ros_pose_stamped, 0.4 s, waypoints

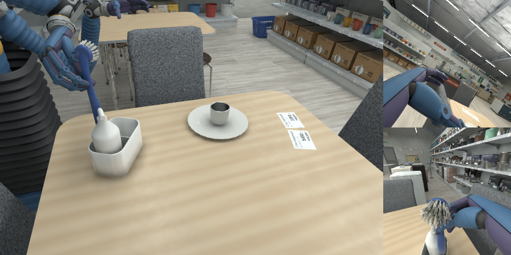R 506 -568 1006, 48 -50 -72, -68 -73 6, 7, tips 15 30 144, 24 52 142, 5 51 142, -10 46 138. L 674 11 1042, 40 -91 -10, -90 -37 -23, 116, tips 15 27 139, 23 -111 142, 6 -111 142, -11 -111 137. Camera 600 -1165 1282, 22 77 -60, 96 -27 1
right_pose: {position: {x: 0.5061, y: -0.5682, z: 1.0058}, orientation: {x: 0.869, y: -0.326, z: 0.335, w: 0.163}}
right_gripper: {position: 0.0069}
right_thumb: {thumb_x: 0.0151, thumb_y: 0.0296, thumb_z: 0.1442}
right_index: {index_x: 0.0239, index_y: 0.0519, index_z: 0.1422}
right_middle: {middle_x: 0.0054, middle_y: 0.0511, middle_z: 0.1422}
right_ring: {ring_x: -0.0105, ring_y: 0.0462, ring_z: 0.1378}
left_pose: {position: {x: 0.6736, y: 0.0108, z: 1.0421}, orientation: {x: 0.571, y: -0.472, z: 0.601, w: 0.299}}
left_gripper: {position: 0.1162}
left_thumb: {thumb_x: 0.0151, thumb_y: 0.0268, thumb_z: 0.1388}
left_index: {index_x: 0.0231, index_y: -0.1109, index_z: 0.1422}
left_middle: {middle_x: 0.0060, middle_y: -0.1108, middle_z: 0.1421}
left_ring: {ring_x: -0.0105, ring_y: -0.1115, ring_z: 0.1375}

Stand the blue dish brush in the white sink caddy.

right_pose: {position: {x: 0.5061, y: -0.5681, z: 0.9786}, orientation: {x: 0.868, y: -0.328, z: 0.335, w: 0.163}}
right_gripper: {position: 0.0000}
right_thumb: {thumb_x: 0.0187, thumb_y: 0.0453, thumb_z: 0.1432}
right_index: {index_x: 0.0208, index_y: 0.0389, index_z: 0.1362}
right_middle: {middle_x: 0.0054, middle_y: 0.0498, middle_z: 0.1417}
left_pose: {position: {x: 0.6737, y: 0.0109, z: 1.0419}, orientation: {x: 0.571, y: -0.472, z: 0.601, w: 0.299}}
